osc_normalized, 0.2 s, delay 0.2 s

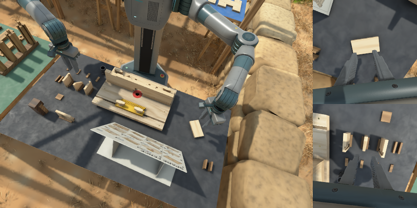R 569 -310 957, 0 1 -100, -17 -99 -1, 32. L 705 453 930, 0 0 -100, -93 -38 0, 40. Base. Camera 1116 159 1748, -49 3 -87, -18 98 13

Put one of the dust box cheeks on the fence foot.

[0.008, -0.052, -0.118, 0.000, 0.000, 0.000, 0.50, -0.001, -0.002, 0.002, 0.000, 0.000, 0.000, 0.38, 0.000, 0.000, 0.000]
